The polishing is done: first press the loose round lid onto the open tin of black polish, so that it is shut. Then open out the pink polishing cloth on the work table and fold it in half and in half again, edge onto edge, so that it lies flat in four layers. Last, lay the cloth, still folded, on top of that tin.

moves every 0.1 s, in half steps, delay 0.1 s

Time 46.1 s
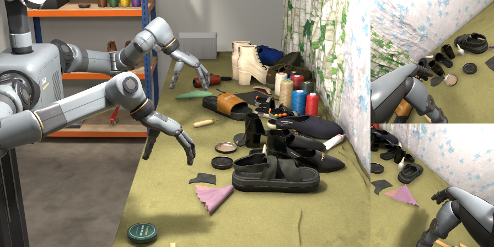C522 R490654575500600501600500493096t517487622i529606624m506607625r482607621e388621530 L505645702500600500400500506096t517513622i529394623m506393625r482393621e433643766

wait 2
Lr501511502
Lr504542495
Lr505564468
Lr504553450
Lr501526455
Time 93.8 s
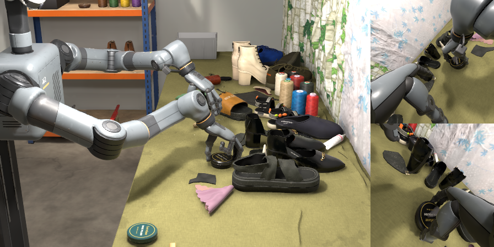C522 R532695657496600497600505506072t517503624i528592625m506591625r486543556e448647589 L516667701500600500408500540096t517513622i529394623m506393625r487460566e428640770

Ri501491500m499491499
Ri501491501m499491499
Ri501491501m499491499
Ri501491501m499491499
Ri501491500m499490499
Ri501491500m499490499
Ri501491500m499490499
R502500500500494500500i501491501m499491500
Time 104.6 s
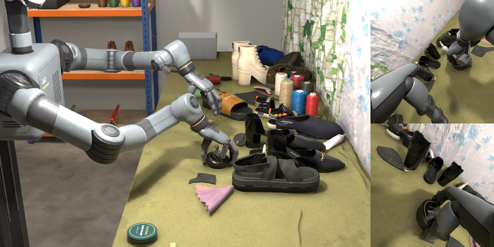C522 R528698657498600497600502495073t515504624i528594625m506592624r486543556e447650588 L516667701500600500408500540096t517513622i529394623m506393625r487460566e429640770

Rt501489500i501508500m500508500r500499505
Rt501492500i500504500m500506500r500497507
Rt502497500i500499500m500503500r500498507
Rm500499500r500499505
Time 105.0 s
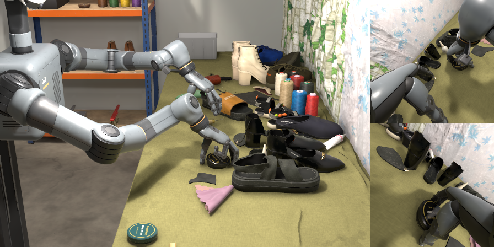C522 R528698657498600497600502495089t516494624i529600625m506600624r487541562e447650588 L516667701500600500408500540096t517513622i529394623m506393625r487460566e428640770

Rr500500503
Rr500500502
hold
R500498500502500502500
R502496498503500506500
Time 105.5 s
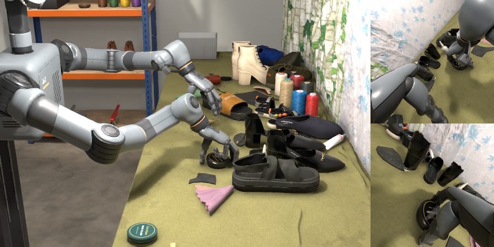C522 R528698657498600498600502495086t517495624i528598625m506598624r487540566e447650588 L516667701500600500408500540096t517513622i529394623m506393625r487460566e428640770

R502494498506502513500
R502492498510502515500
R504492501510502517500
R504492499508502515500
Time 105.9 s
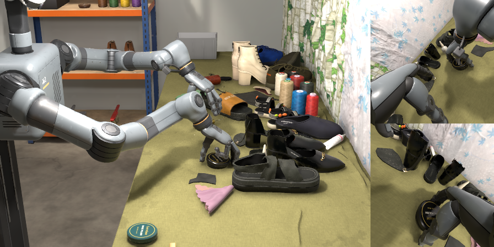C522 R528697657488599503599512494086t517495624i528598625m506598624r487540566e448648590 L516667701500600500408500540096t517513622i529394623m506393625r487460566e428640770

R502494498507500511500
R502498498503500506500
hold
hold
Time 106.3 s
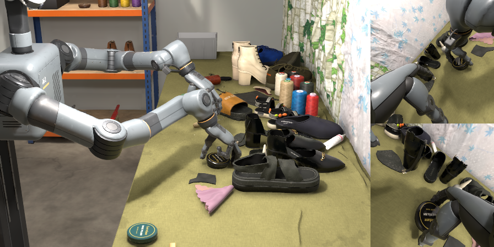C522 R529696657481598507598519495086t517495624i528598625m506598624r487540566e448648591 L516667701500600500408500540096t517513622i529394623m506393625r487460566e428640770

R498500500500500498500
R498502500501500496500t500502500i500497500m500497500
R500502500499500494500t500508500i499491500m500491500e499498492
R500502500497500494500t500511500i499489500m500488500
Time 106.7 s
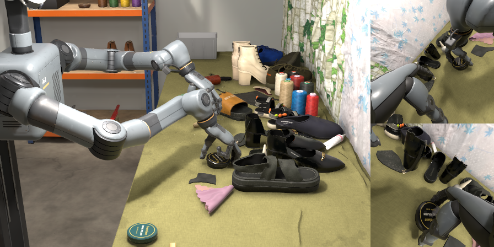C522 R529696657483598507598518494084t517496624i528596625m506597624r487540566e448648590 L516667701500600500408500540096t517513622i529394623m506393625r487460566e428640770

R500500502499500496500t500502500i500499500m500499500
Rt500507501i500498501m500499500r500500499
Rt501515501i500495501m500496500r500500497
Rt501519501i499491501m500492500
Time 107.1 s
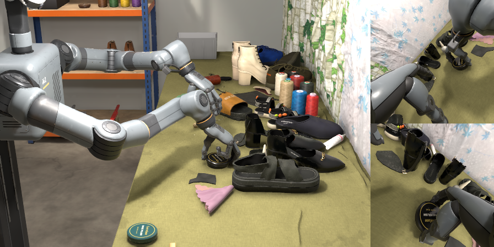C522 R529696657485599506599515494074t517501624i528593625m506592624r487540566e448648589 L516667701500600500408500540096t517513622i529394623m506393625r487460566e428640770

Rt501516500i499490500r500500497
Rt501517500i499489500m500491499r500500497
Rr500500497
R500498500498498498500r500500497
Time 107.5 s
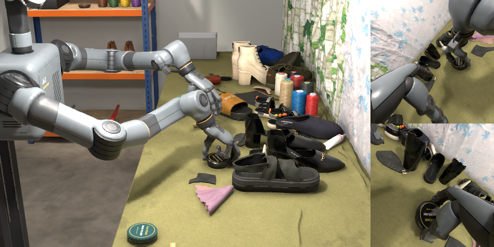C522 R529696657485599506599515494072t517503624i528592625m506591624r487540562e448648589 L516667701500600500408500540096t517513622i529394623m506393625r487460566e428640770

R500498500495496495500
R500498502493496493500r500501497
R498496502495492493500
R498496502497488494500
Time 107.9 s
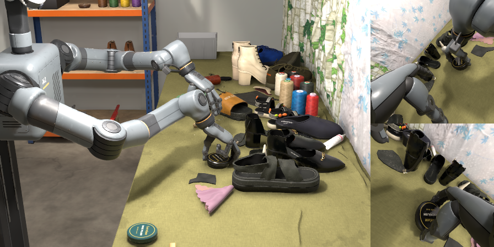C522 R529696657489599502599511497072t517503624i528591625m506590624r487541559e448648589 L516667701500600500408500540096t517513622i529394623m506393625r487460566e428640770

R498498500499488492500r500501499
R498498500501488492500
R498498500501490494500
Rr500501499
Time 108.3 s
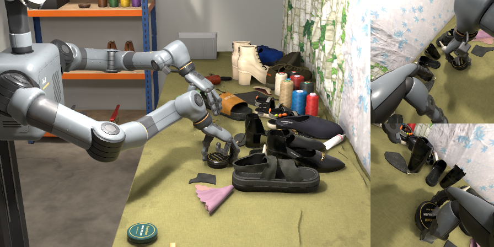C522 R529695657495600501600505506072t517503624i528591625m506590624r487542557e447648586 L516667701500600500408500540096t517513622i529394623m506393625r487460566e428640770

R498500500500498498500
hold
hold
hold
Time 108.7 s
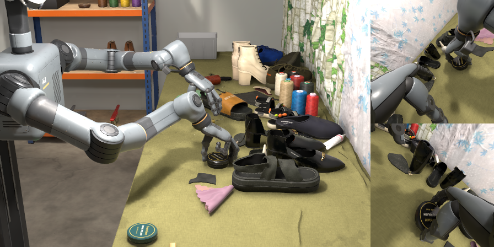C522 R529695657496600501600504508072t517503624i528591625m506590624r486543556e447648585 L516667701500600500408500540096t517513622i529394623m506393625r487460566e428640770

R498500500498500498500
R498500500499500496500
R496500499499500494500
R496500499499500494500
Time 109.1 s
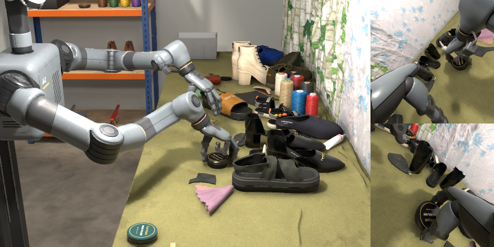C522 R528695657499600500600501508072t517503624i528591625m506590624r486543556e446649585 L516667701500600500408500540096t517513622i529394623m506393625r487460566e428640770

hold
hold
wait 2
R500500500
R502500500
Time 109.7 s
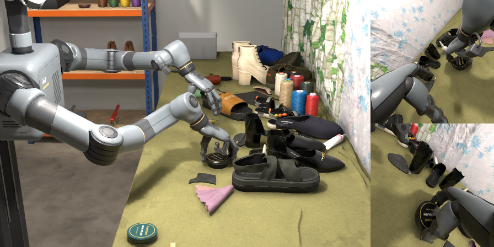C522 R528695657500600499600500508072t517503624i528591625m506590624r486543556e446649584 L516667701500600500408500540096t517513622i529394623m506393625r487460566e428640770

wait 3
R500500500
hold
R502500500
hold
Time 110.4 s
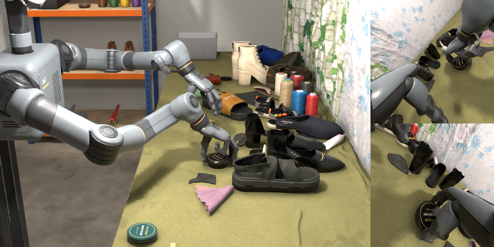C522 R529695657500600499600500508072t517503624i528591625m506590624r486543556e446649585 L516667701500600500408500540096t517513622i529394623m506393625r487460566e428640770

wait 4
R502500500
hold
hold
R500502500
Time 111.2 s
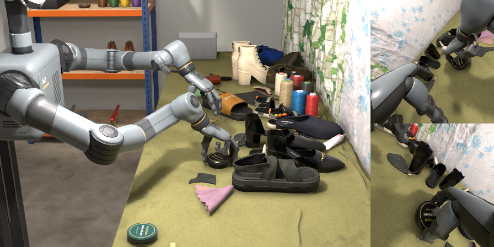C522 R529695657500600499600500508072t517503624i528591625m506590624r486543556e446649585 L516667701500600500408500540096t517513622i529394623m506393625r487460566e428640770

hold
R502502500
hold
Rt503518500
R502502498500500502500
hold
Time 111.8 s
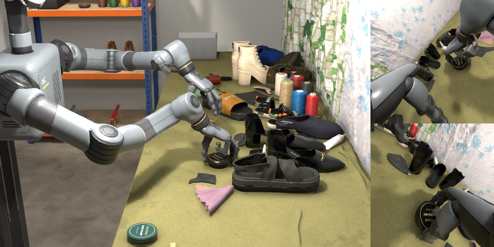C522 R529695657500600499600500508072t517502624i528591625m506590624r486543556e446649585 L516667701500600500408500540096t517513622i529394623m506393625r487460566e428640770

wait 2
R502502500
hold
R502504500
R502504500500500502500t500518500m500493500
hold
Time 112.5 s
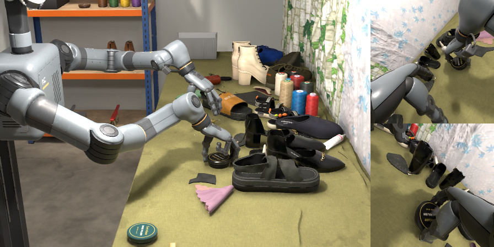C522 R529696657499600499600501508072t518502624i528591625m506590624r486543556e447649586 L516667701500600500408500540096t517513622i529394623m506393625r487460566e428640770

hold
R502506500500500502500
hold
R502508498500500502500
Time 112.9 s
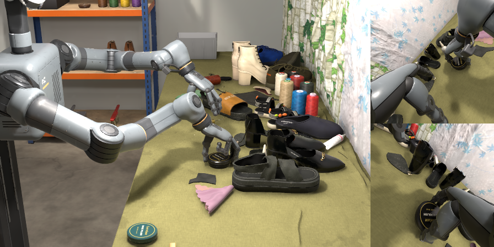C522 R530696658498600499600502508072t517502624i528591625m506590624r486543556e447649586 L516667701500600500408500540096t517513622i529394623m506393625r487460566e428640770

hold
R502508500500500502500
hold
hold
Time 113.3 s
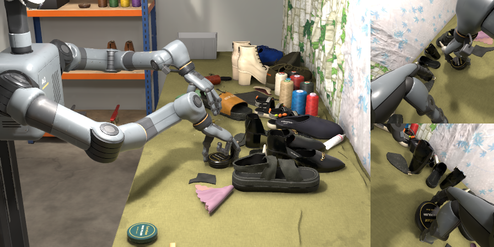C522 R530696658498600499600503508072t517502624i528591625m506590624r486543556e447648587 L516667701500600500408500540096t517513622i529394623m506393625r487460566e428640770

hold
R500504498t501514501i500494501m500495500
R498502498t501505500i500498500m500498500
R498502500t500499500i500501500m500501500
R498500500t500498500m500501500
Rt500498500i500501500m500502500
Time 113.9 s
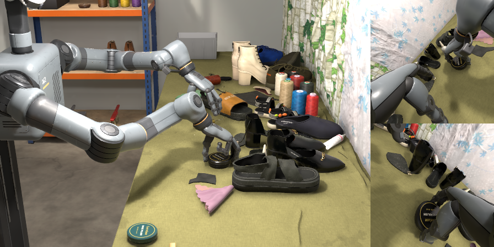C522 R530696657497600499600503508075t517500624i528593625m506591624r486543556e447648586 L516667701500600500408500540096t517513622i529394623m506393625r487460566e428640770

R500498500t500498500i500502500m500502500
R500494500t500495500i501506500m500507500r500499502
R500484500501500496500t500495500r500499505
R498476500501500494500t500503500i500496500m500496500r500498510
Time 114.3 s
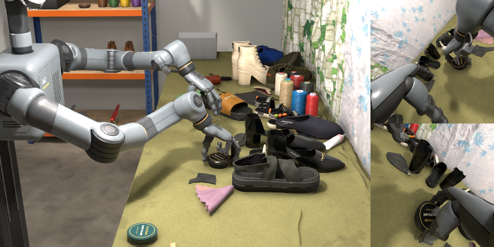C522 R530695657497600499600503508083t517496624i528596625m506596625r487542557e447648586 L516667701500600500408500540096t517513622i529394623m506393625r487460566e429640770

R498480500t500511500i499488500m500488500
R500488500502500498500i499488500m500488500
R500494500t500510500i499488500m500488500
Rt500510500i499489500m500489500
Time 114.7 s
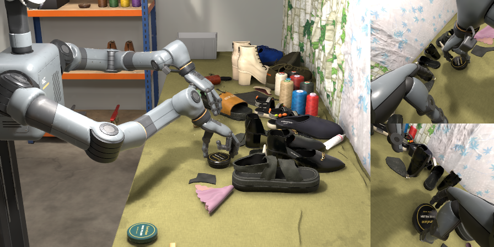C522 R530691657500600500600500508064t517505624i527586625m506586625r487540566e447648585 L516667701500600500408500540096t517513622i529394623m506393625r487460566e428640770

Rt500511500i500495500m500495500
Ri500495500m500495500
Rt500502500
Rm500498500
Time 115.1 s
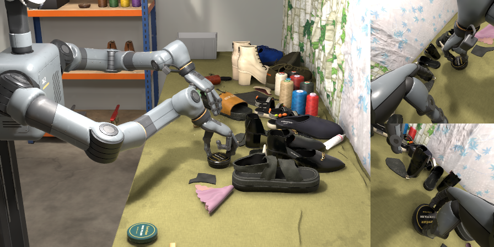C522 R530691657500600500600500508045t517516624i526578625m506577625r487540567e447648585 L516667701500600500408500540096t517513622i529394623m506393625r487460566e428640770

Rt500501500m500499500
Rt501508499i500496499m500496499r500500498
Rt500502500i500499500m500499500r500499500
Ri500501500m500501500r500500501
R500502500r500500501
